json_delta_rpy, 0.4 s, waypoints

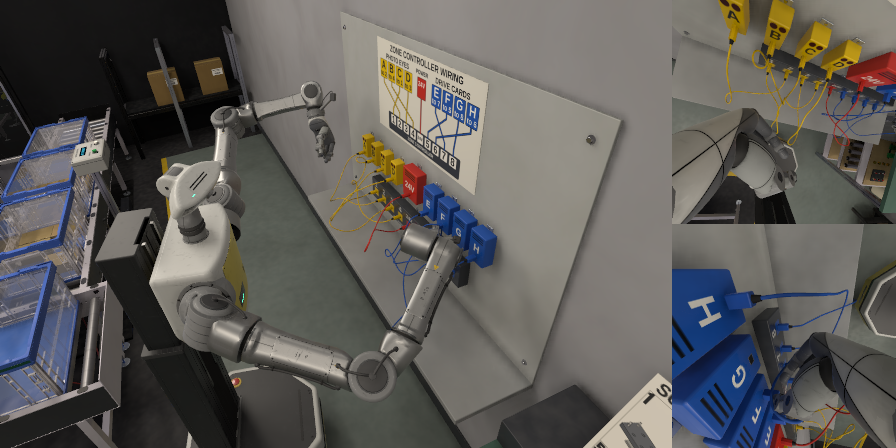R 714 15 1067, 49 87 -9, -7 -6 -100, 10, tips 16 32 134, 16 69 135, 7 47 80, -11 44 71. L 437 401 1171, -25 -89 -38, -38 -27 88, 10, tips 15 -32 134, 16 -69 135, 7 -47 80, -11 -43 71. Base. Camera 365 -898 1856, 5 80 -60, 99 -14 -10

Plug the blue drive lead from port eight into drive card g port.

{"right": {"position": {"x": -9.3, "y": -36.7, "z": 0.6}, "rotation": {"roll": 0.0, "pitch": 0.0, "yaw": 0.1}, "thumb": {"thumb_x": 0.0, "thumb_y": 0.2, "thumb_z": -0.1}, "index": {"index_x": -0.3, "index_y": 0.1, "index_z": -0.1}, "middle": {"middle_x": -0.1, "middle_y": 0.0, "middle_z": 0.1}, "ring": {"ring_x": 0.0, "ring_y": 0.0, "ring_z": 0.2}}, "left": {"position": {"x": -0.1, "y": -0.1, "z": 0.0}, "rotation": {"roll": 0.0, "pitch": -0.1, "yaw": 0.0}, "thumb": {"thumb_x": 0.4, "thumb_y": 0.2, "thumb_z": 0.1}, "index": {"index_x": -0.2, "index_y": 0.3, "index_z": -0.1}, "middle": {"middle_x": -0.1, "middle_y": -0.1, "middle_z": 0.2}, "ring": {"ring_x": 0.0, "ring_y": -0.1, "ring_z": -0.2}}}
